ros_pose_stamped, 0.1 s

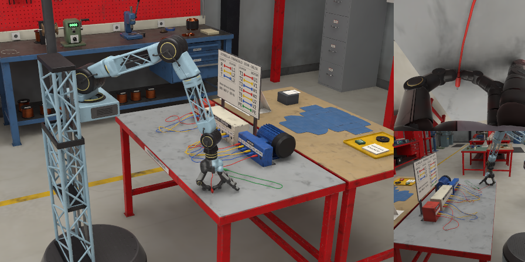R 493 -506 4, 3 -2 -100, 92 -38 3, 5, tips 0 -17 158, 30 119 162, 0 11 160, -30 122 159. Camera -655 -2411 1222, 45 81 -38, 87 -49 0
pose: {position: {x: 0.4931, y: -0.5064, z: 0.0037}, orientation: {x: 0.831, y: 0.556, z: 0.007, w: 0.014}}
gripper: {position: 0.0049}
thumb: {thumb_x: 0.0000, thumb_y: -0.0168, thumb_z: 0.1577}
index: {index_x: 0.0303, index_y: 0.1187, index_z: 0.1622}
middle: {middle_x: 0.0000, middle_y: 0.0113, middle_z: 0.1604}
ring: {ring_x: -0.0303, ring_y: 0.1221, ring_z: 0.1594}

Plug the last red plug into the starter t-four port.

pose: {position: {x: 0.4936, y: -0.5061, z: 0.0023}, orientation: {x: 0.831, y: 0.556, z: 0.008, w: 0.014}}
gripper: {position: 0.0000}
thumb: {thumb_x: 0.0000, thumb_y: -0.0137, thumb_z: 0.1576}
index: {index_x: 0.0303, index_y: 0.1243, index_z: 0.1566}
middle: {middle_x: 0.0000, middle_y: 0.0063, middle_z: 0.1603}
ring: {ring_x: -0.0303, ring_y: 0.1253, ring_z: 0.1569}
